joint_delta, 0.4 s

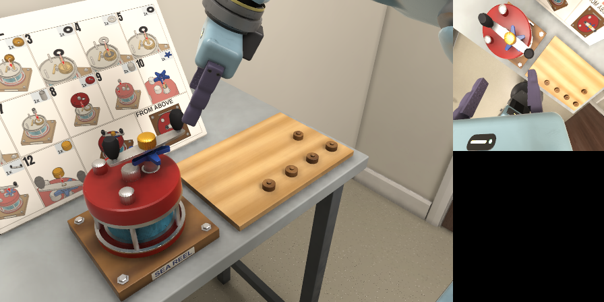R joints -81 56 -97 111 54 94 70, 502 254 228, 30 32 -90, 74 -67 1, 72. Torso joints 473. Camera 137 515 449, 62 -52 -59, -65 -76 -1

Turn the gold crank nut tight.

R492379505654639468253500
